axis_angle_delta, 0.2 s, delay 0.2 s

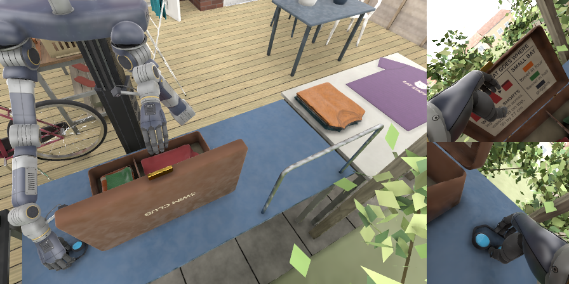R 667 -65 821, -3 4 -100, 86 52 0, 41, tips 15 20 124, 21 75 125, 4 77 125, -13 72 121, -28 72 109. L 439 303 1202, 40 7 -91, -90 -15 -41, 45, tips 15 -17 124, 21 -77 126, 4 -77 125, -13 -77 122, -28 -79 109. Base. Camera 897 463 1806, -61 5 -79, 5 100 2

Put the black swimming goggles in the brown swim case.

right position: -0.7 -0.4 0.4; rotation: -0.05 0.79 -0.61 0.1; gripper: 4.2; thumb: 0.0 0.0 0.0; index: 0.0 0.0 0.0; ring: 0.0 0.2 0.0; little: 0.0 0.2 0.0
left position: 0.0 0.0 0.0; gripper: 4.5; thumb: 0.0 0.0 0.0; index: 0.0 0.0 0.0; middle: 0.0 0.0 0.0; ring: 0.0 -0.1 0.0; little: 0.0 0.1 0.1
base: 0.0 0.0 0.0
